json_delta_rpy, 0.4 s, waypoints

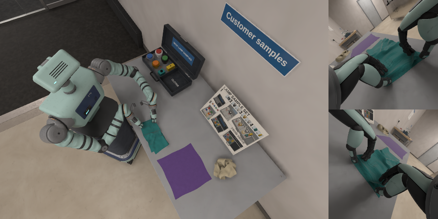R 339 89 19, 13 16 -98, 87 -48 4, 17, tips 13 25 104, 18 54 105, 3 54 105. L 409 154 19, -11 -17 -98, -69 72 -4, 17, tips 12 -24 105, 18 -54 105, 4 -54 106. Base. Camera 696 -250 1207, -18 40 -90, 93 37 -2

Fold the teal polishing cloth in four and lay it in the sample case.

{"right": {"position": {"x": -0.7, "y": 0.7, "z": 11.0}, "rotation": {"roll": 0.0, "pitch": 0.1, "yaw": 0.0}, "grip": 0.39, "thumb": {"thumb_x": -0.1, "thumb_y": -8.5, "thumb_z": -0.1}, "index": {"index_x": 0.0, "index_y": 8.4, "index_z": -0.1}, "middle": {"middle_x": 0.0, "middle_y": 8.4, "middle_z": -0.1}}, "left": {"position": {"x": -1.1, "y": 0.8, "z": 11.0}, "rotation": {"roll": 0.0, "pitch": 0.1, "yaw": 0.0}, "grip": 0.38, "thumb": {"thumb_x": 0.1, "thumb_y": 7.7, "thumb_z": -0.2}, "index": {"index_x": 0.0, "index_y": -7.4, "index_z": -0.1}, "middle": {"middle_x": 0.0, "middle_y": -7.9, "middle_z": 0.0}}, "base": {"forward": 0.1, "left": 0.1, "turn_left": 0.0}}
